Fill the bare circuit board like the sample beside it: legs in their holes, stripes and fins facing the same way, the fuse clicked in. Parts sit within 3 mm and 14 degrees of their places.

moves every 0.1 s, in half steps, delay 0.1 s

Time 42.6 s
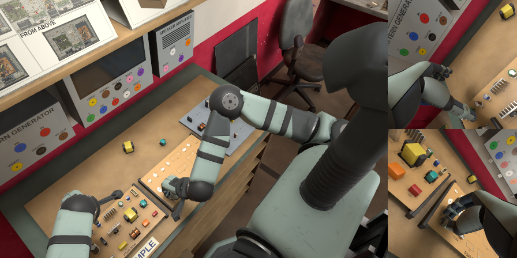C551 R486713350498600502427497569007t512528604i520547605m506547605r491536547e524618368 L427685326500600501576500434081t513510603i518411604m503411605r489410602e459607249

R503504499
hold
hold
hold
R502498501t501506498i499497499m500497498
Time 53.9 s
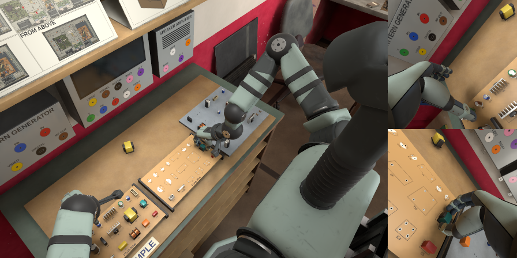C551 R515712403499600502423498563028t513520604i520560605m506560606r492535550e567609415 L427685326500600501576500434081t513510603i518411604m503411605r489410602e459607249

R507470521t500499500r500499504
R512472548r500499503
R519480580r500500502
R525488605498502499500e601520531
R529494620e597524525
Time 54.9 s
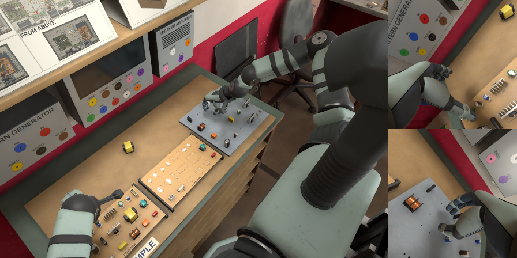C551 R525705446500600500424500565029t513519604i520560605m506561606r492534555e598612421 L427685327500600501576500435081t513510603i518411604m503411605r489410602e459607249

R527512615
R523522595500502500500
R516532563
R509532533
R503518512500500500500
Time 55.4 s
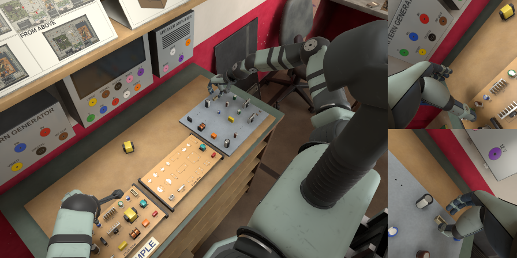C551 R531710473501600499425501566029t513519604i520560605m506561606r492534555e595619423 L427685327500600500576500434081t513510603i518411604m503411605r489410602e459607249

R501504503
hold
hold
hold
R504506497502502501500t500501500i500498500m499497499
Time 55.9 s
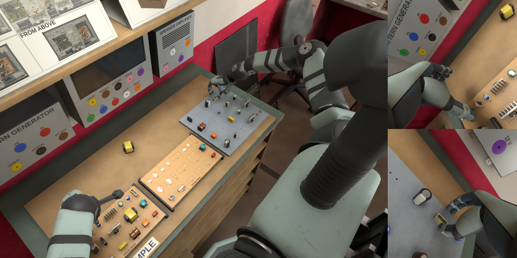C551 R531713475501600499425501566029t513519604i520560605m506561606r492534555e594621424 L427685327500600501576500434081t513510603i518411604m503411605r489410602e459607249

R504514497502504501500t500504500i500495500m499494499
R504516497
R499512497t500504500i500495500m500495500
R499508497t500504500i500495500m500496500
R501504498i500495500m500496500
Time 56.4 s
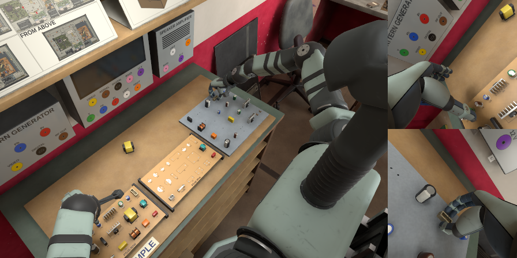C551 R532717475501600500426501568018t513523604i520554605m505554605r492534555e593623424 L427685327500600500576500435081t513510603i518411604m503411605r489410602e459607249

Rt500503500i500495500m500496500
R503500499t500504500i500495500m500496500
Rt500504500m500496500
R501496498t500502500
R501482498t500504499i499498499m500499499e504498500
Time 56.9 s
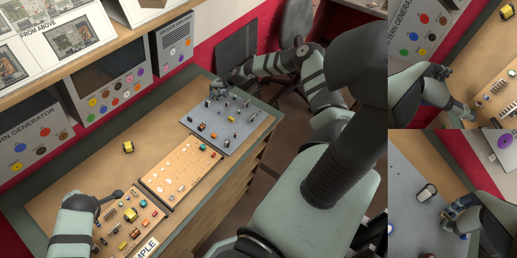C551 R532717475501600500426500568009t513527605i521548606m505549605r492534555e593623424 L427685327500600500576500434081t513510603i518411604m503411605r489410602e459607249

R500468496500498500500t501509497i498496498m500497498r500500498
R497454488500492500500t501513495i498494497m500496497
R492450471500482500500t501512496r500500497
R481456447500462500500i499493498m500495498
R470466423502446501500r500500498
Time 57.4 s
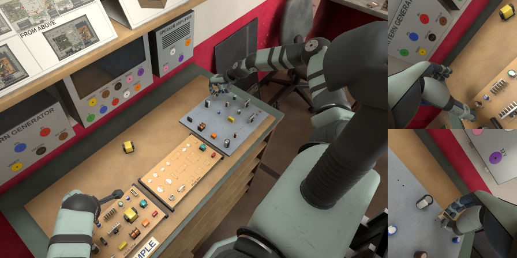C551 R530707471501600500420500560007t513529604i519548605m505548604r492534553e597618423 L427685327500600500576500434081t513510603i518411604m503411605r489410602e459607249

R466478410502436501500r500500498 L501500498
R463488407500432500500
R464494405499432502500r500500498
R462496404499432502500e473498500
R463498407499434502500r500501498
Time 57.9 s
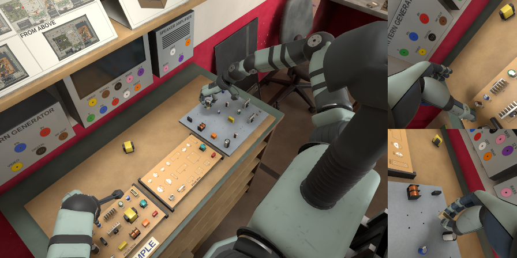C551 R520703447500600500400500503007t513529604i520547605m506548605r492534550e596613422 L427685327500600500576500435081t513510603i518411604m503411605r489410602e459607249

R464498405499434502500
R464500405499432502500
R463504407499432502500r500501498
R468512414499438502500
R472520424499446502500
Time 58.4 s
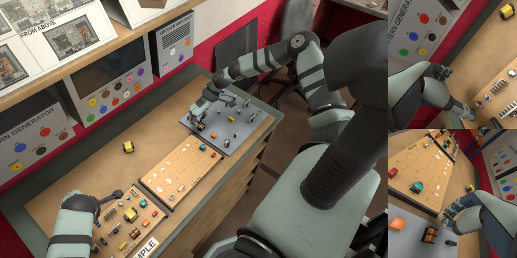C551 R509704422498600499418498443007t513529604i520547605m506548605r492535547e583611421 L427685326500600500576500435081t513510603i518411604m503411605r489410602e459607249

R481526447498462499500
R490528471498480499500
R497518488499492502500
hold
hold
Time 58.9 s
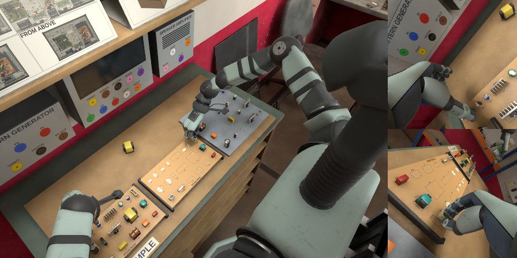C551 R505710412498600498434497425007t513529604i520547605m506548605r492536547e571615419 L427685327500600501576500434081t513510603i518411604m503411605r489410602e459607249

hold
R502498501500502500500
R503502504500508500500
R505504507500512500500
R505508504
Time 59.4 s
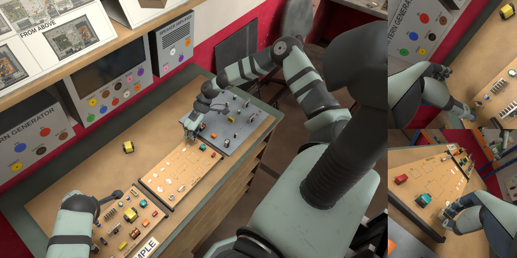C551 R505710412498600498432497427007t513529604i520547605m506548605r492536547e572615419 L427685326500600501576500435081t513510603i518411604m503411605r489410602e459607249

R504510502500504500500
R501510498
R501506498
R501504498
hold
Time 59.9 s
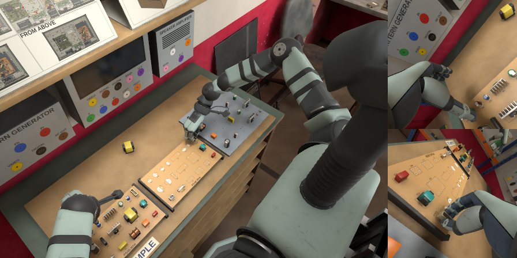C551 R505713413498600498429497429007t513529604i520547605m506548605r492536547e572617419 L427685326500600501576500435081t513510603i518411604m503411605r489410602e459607249

R501500498
R503500499
R504500500
R504500502
R502500501
hold
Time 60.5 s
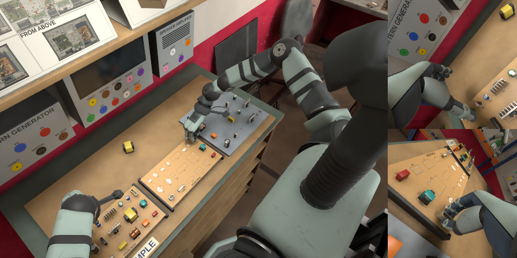C551 R505713413498600498429497429007t513529604i520547605m506548605r492536547e572617419 L427685326500600501576500434081t513510603i518411604m503411605r489410602e459607249

R501502498
R501504498
R503506499
R503498499
R503498499
